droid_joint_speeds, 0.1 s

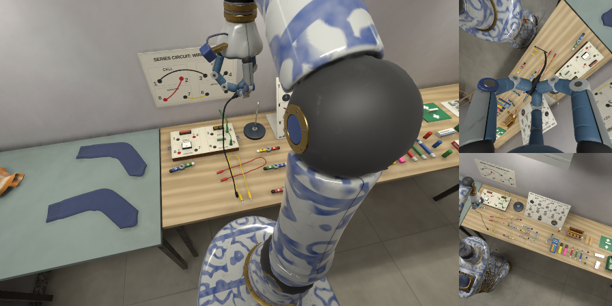R joints -30 3 -31 82 3 102 -6, 402 14 510, -12 2 -99, 99 11 -11, 8, tips 0 -15 133, 9 5 130, -8 8 132. Torso joints 577. Base. Head -14 53. Camera 12 133 813, 58 -15 -80, -24 -97 0

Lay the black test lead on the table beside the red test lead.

[-0.24, -0.10, 0.25, 0.61, 0.00, -0.60, 0.43, 1.00, 0.000, 0.000, 0.000, 0.000, 0.000, 0.000, 0.000, 0.000, 0.000, 0.000, 0.000, 0.000, 0.00, 0.00, 0.00]
